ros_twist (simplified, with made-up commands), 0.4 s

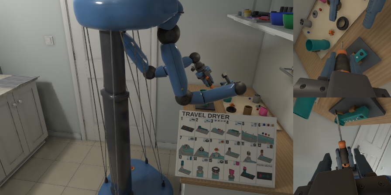R 511 -298 1021, 48 81 -34, -81 26 -52, 56. L 543 -210 1015, 41 -38 -83, -82 25 -52, 33. Base. Camera -721 -939 1547, 61 67 -42, 74 -67 0

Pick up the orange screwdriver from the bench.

right_twist: {linear: {x: 0.003, y: 0.000, z: 0.001}, angular: {x: 0.00, y: 0.00, z: 0.00}}
right_gripper: {position: 0.056}
left_twist: {linear: {x: 0.006, y: 0.007, z: 0.004}, angular: {x: 0.02, y: 0.02, z: 0.16}}
left_gripper: {position: 0.000}
cmd_vel: {linear: {x: 0.000, y: 0.000}, angular: {z: 0.000}}
